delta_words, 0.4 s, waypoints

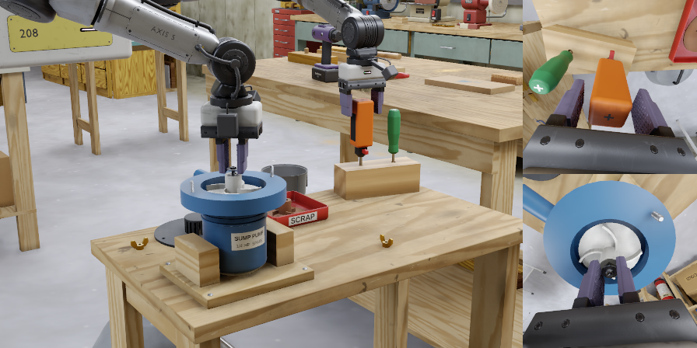R -53 323 1206, 0 100 0, 99 0 -14, 19. L 223 322 1673, 1 100 0, -95 1 -32, 64. Base. Camera 526, 0 27 96, 100 2 0

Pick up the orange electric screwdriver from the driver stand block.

R down 1 close 19 L down 19 tipaway 0 B500500500
